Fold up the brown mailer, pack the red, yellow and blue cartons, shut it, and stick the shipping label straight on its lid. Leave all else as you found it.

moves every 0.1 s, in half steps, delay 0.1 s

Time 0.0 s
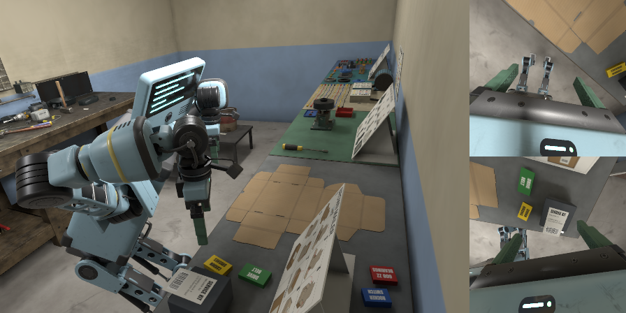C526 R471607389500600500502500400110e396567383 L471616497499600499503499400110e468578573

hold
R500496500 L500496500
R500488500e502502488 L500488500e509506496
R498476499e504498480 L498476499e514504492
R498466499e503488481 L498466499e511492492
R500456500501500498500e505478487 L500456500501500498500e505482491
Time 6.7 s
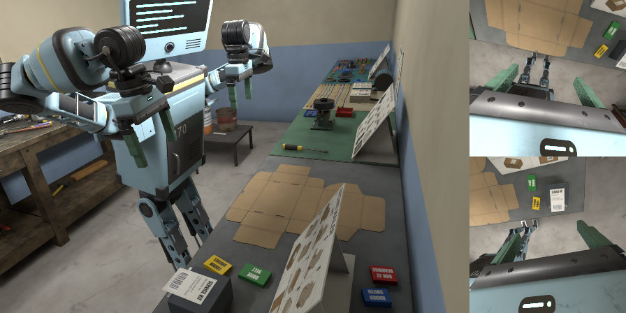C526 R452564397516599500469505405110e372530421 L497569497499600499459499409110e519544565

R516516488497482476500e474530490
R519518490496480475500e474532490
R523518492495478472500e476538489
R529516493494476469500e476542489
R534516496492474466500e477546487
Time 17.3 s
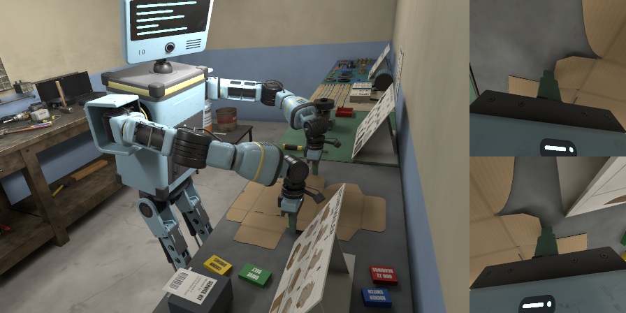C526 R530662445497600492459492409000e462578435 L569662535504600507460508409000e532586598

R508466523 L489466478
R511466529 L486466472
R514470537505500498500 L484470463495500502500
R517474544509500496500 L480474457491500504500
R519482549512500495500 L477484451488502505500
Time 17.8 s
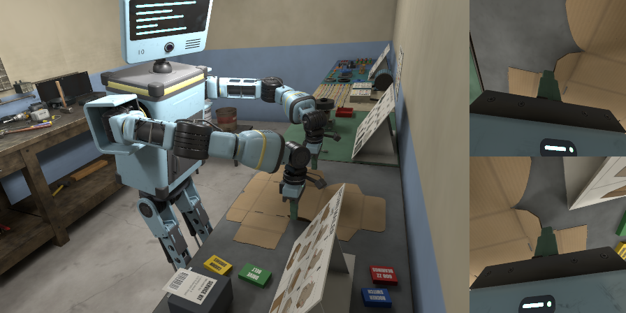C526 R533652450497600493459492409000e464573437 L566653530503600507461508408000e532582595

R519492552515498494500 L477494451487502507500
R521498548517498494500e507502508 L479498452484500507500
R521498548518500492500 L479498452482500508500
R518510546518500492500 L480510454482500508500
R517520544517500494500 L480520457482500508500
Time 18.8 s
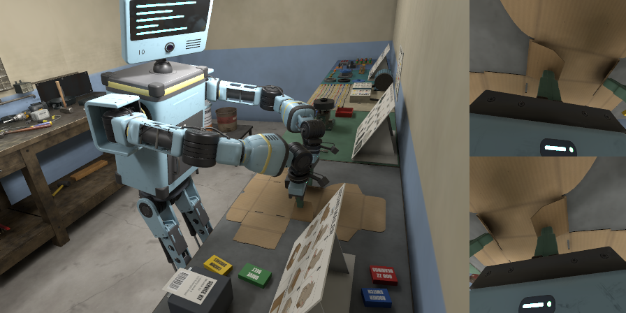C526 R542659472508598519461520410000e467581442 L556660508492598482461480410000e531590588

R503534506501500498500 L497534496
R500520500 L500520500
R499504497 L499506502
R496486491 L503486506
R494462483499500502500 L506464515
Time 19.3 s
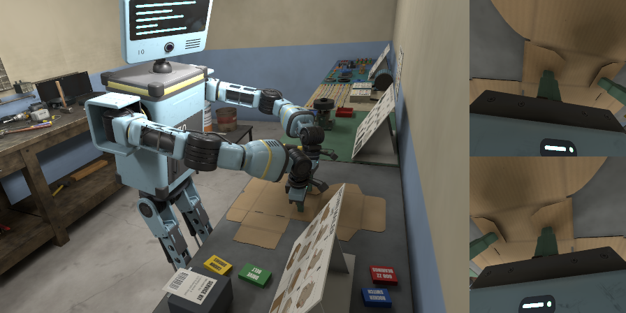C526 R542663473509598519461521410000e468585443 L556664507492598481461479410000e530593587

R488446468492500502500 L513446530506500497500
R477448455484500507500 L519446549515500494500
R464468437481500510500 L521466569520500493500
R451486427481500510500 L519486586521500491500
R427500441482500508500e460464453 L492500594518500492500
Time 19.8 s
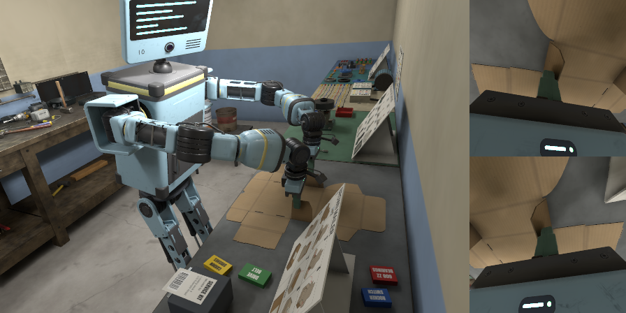C526 R535653460503600507460507409000e463575435 L561653522497600494460493409000e532585596

R405502466485500506500 L462502593515500494500
R394506489 L435508585e496486585
R390512505 L422512575503500499500
R392512513 L418512566
R392512518 L416514565
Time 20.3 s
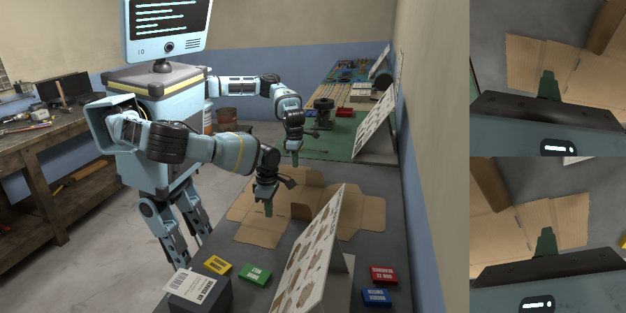C526 R510654456501600500460500408000e451568423 L547655542501600500460500408000e532582614

R394514519498500503500e454490468 L413516566502500501500
R398520519495500504500e464492478 L415520563504500500500
R414532519494500503500 L426534551507500499500
R437542515494500503500 L447542534508500498500
R466548508 L471548518
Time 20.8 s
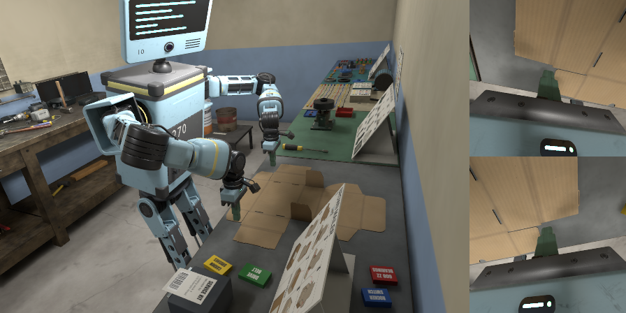C526 R484660462499600496460496409000e439567415 L525661558502600503460504409000e527583630

R491538504 L493540505
R499522502 L500522500
R500508500
hold
hold
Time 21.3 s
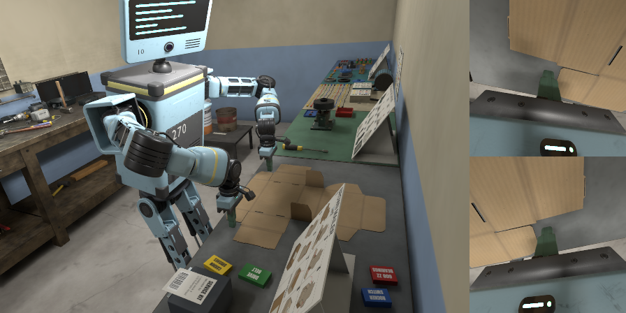C526 R481667462498600495460495409000e440571416 L523667560502600505460505409000e527587630

R506506515 L496506491
R511506526 L492506482
R513506530 L489506478
R511504522 L492504482
R507496516 L494496485
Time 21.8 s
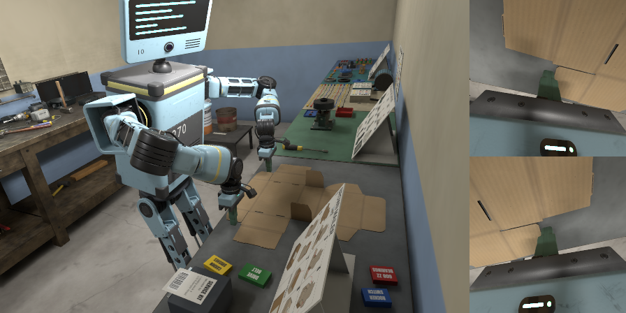C526 R483667466498600494460494409000e443572418 L522667558503600506460507409000e528588628

R504488509 L497488489
R504478509500500500500 L499478490498500499500
R506474510 L497472489501500498500e506480490
R507472513500500500500 L494470485
R509468517497498501500e514476512 L492470482500500500500
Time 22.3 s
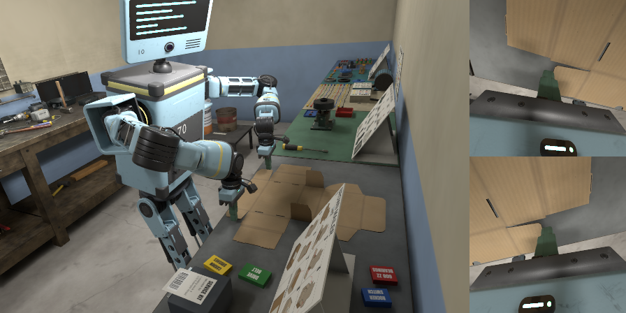C526 R483663467497600493459492409000e444570418 L521662556504600508460509409000e529586626

R512464523e517474514 L490466476500500500500
R513464530e514478512 L489464471497502501500
R516470537506500497500e511486509 L485468462494502503500
R518474542512500495500e511492509 L481474455489500503500
R521484548515498494500 L480484450485500506500
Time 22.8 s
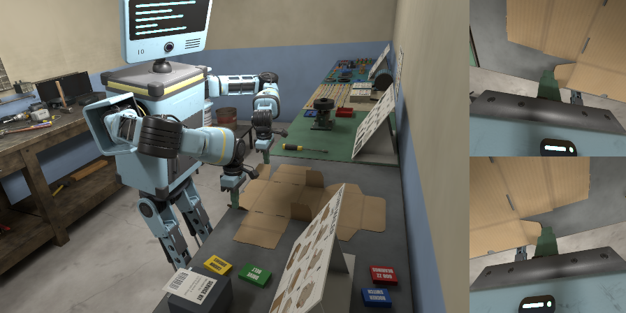C526 R486652474497600493459493409000e448563422 L518652550503600507460508409000e531581620

R522492551516498493500 L480492450484500507500
R524498552517500494500 L483494452483500506500
R521500548518500492500 L481498453483500506500
R519510545518500492500 L480510454482500508500
R518518542518500492500 L481520455482500508500
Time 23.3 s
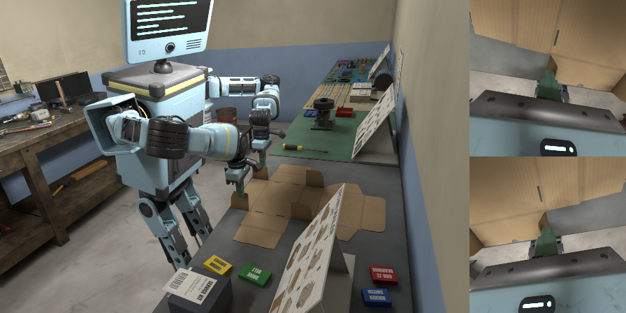C526 R491651485503600507460507409000e450565423 L513651538497600494460493409000e532583616

R518528542517500494500 L483528461484500507500
R516536537515500494500 L485536464485500506500
R512540527509500496500e514528512 L488542473489500503500
R509542521506500497500e515524515 L491544479495500502500
R505538512e510524510 L495540488
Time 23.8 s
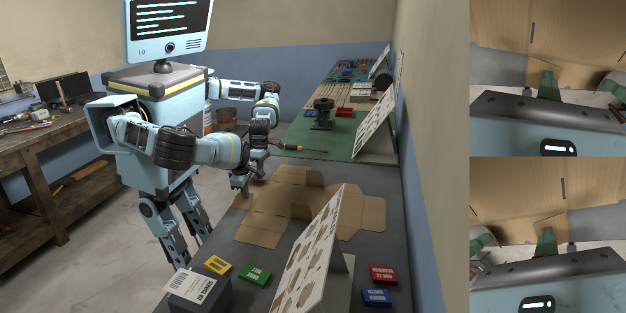C526 R496661495509598519460521411000e454574426 L509661528492598481461480410000e531592613

R502534505 L497534496499500502500
L498518499
R500504500 L499506502
R497486494 L502486508
R493462484499500502500 L506464515503500499500e504472514
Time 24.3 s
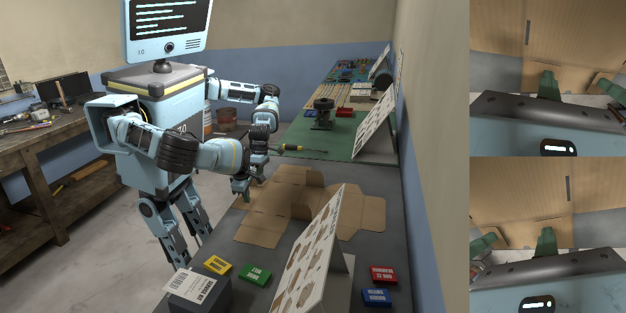C526 R496664495508598519460521411000e454577426 L509664528491598481461479410000e530594613

R487446470492500502500 L513446530506500497500e505456519
R481446453485500506500 L517448544513500493500
R480464437478500511500 L517470548515500494500
R491472426473500512521 L517488544515500494500
R522476439479500509500 L514500549517500494500
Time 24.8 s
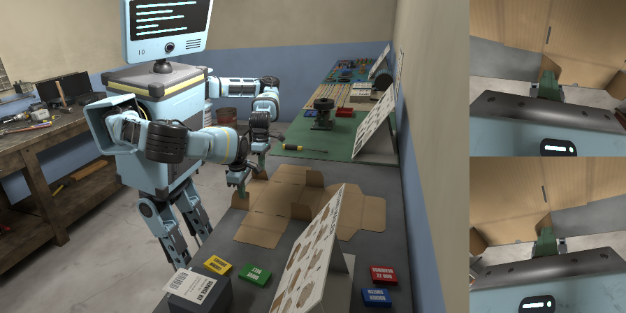C526 R492652484503600507459508409000e450568423 L513653537496599489460488409000e531585617

R555474462490500506540 L508502552517500494500
R573478488e530488528 L492504548512500495500
R576488512500498500535 L473510540506500497500
R569504536 L457512531
R558520553498500499534 L452512521
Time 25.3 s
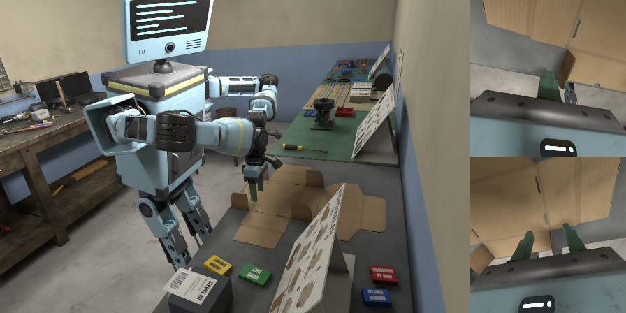C526 R509648480500600501460501408068e458565431 L509655550500600500460500408000e530585623

R548532561 L454512509
R543540563500500500514 L460512498501500503500
R530558549 L471510486503500504500
R518572530 L484508475503500504500
R507568513 L490506472
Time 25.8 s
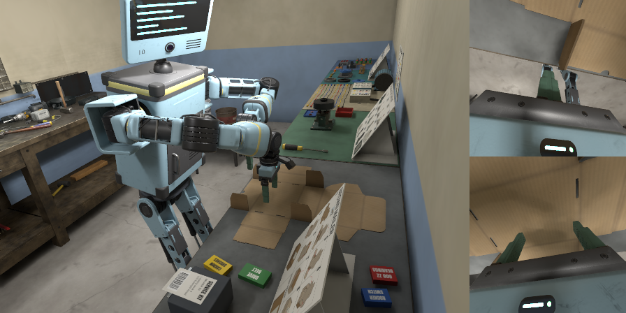C526 R519661494499600500460500408096e469575445 L500658549498600501460500408000e530588618

R503552504 L494504478501500503500
R500528500 L497502489
hold
hold
hold
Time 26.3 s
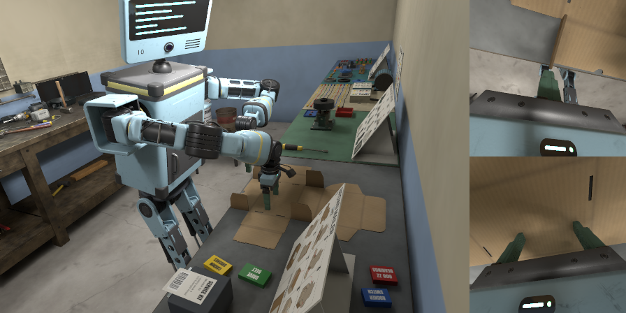C526 R519666494500600500460500408096e470578446 L499659546497600502460500408000e531589615

hold
hold
hold
L505500498
hold
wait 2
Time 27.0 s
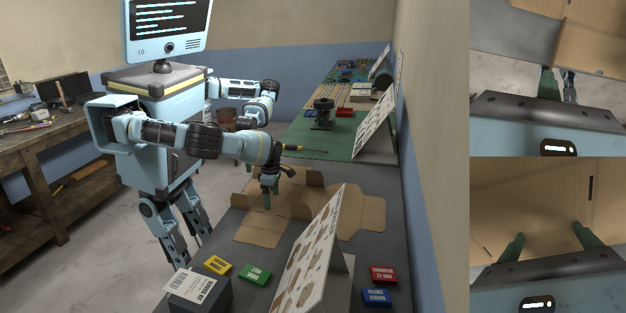C526 R519666494500600500460500408096e470578446 L499659546497600501460500408000e531589615

L511498497
L519496495
L520488493
L518478492501500503500e504478497
L526468487502500505500
L535462483504500509500
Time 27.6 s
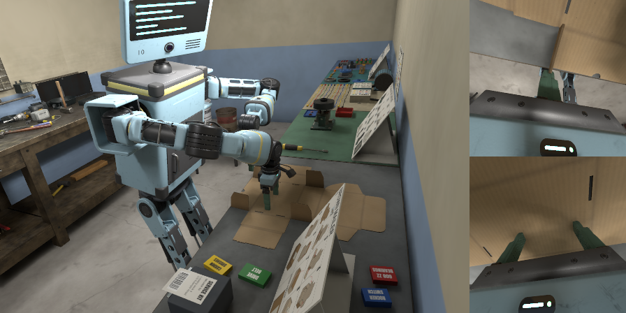C526 R519666494500600500460500408096e470578446 L502655544495600502460500409000e531585614

L544464479505500512500
L550468475505500512500
L554478473504500509500
L557486472502500505500
L558498473501500503500
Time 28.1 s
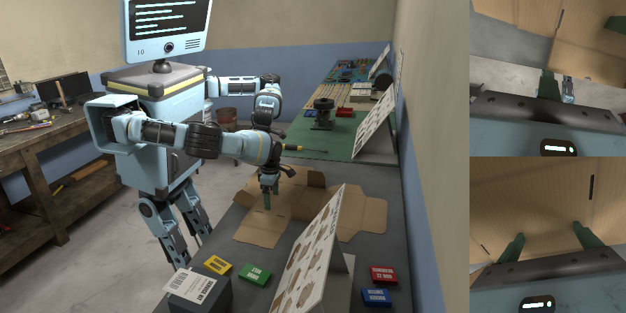C526 R519666494500600500460500408095e470578446 L513646539485599507459500409000e532581610

L560510474
L557522476
L546528482
L515520497
L482510513
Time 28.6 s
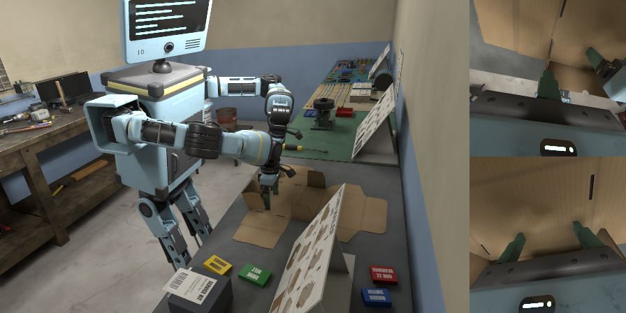C526 R519666494500600500460500408095e470578446 L525646533484599507460500409000e533581606

L458506522
L455504523
L489486512498500499500
L534468501497500494500e500474509
L575478500493500484500e498474515
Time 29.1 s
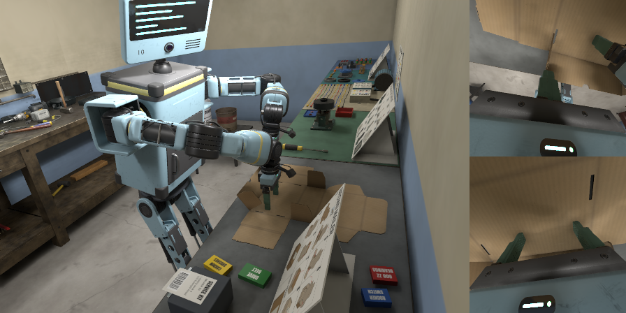C526 R519666494500600500460500408095e470578446 L520643536486599506460500409000e533579610

L597504506489500475500
L605524504489500474500
L607526493490500476500
L602528477493500484500
L598530463496500491500
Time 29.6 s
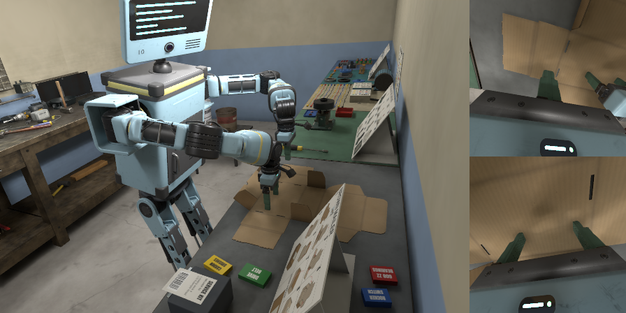C526 R519666494500600500460500408095e470578446 L546645536506600497460500409000e532579612

L594532454498500495500
L591532452498500495500
L591532452496500495500
L588532453496500495500
L569532446
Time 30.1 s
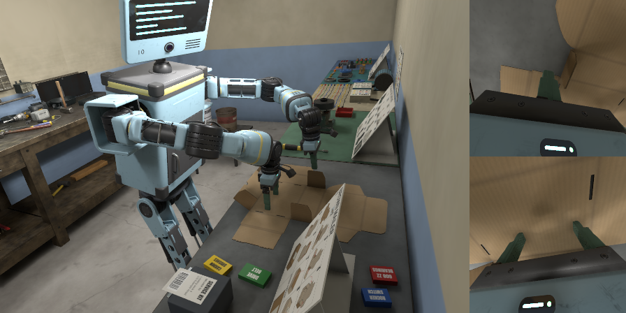C526 R519666494500600500460500408095e470578446 L569652526510599495460500408000e532583598

L542530441500500496500
L512522445
L487514458
L479506479498500499500
L480502498
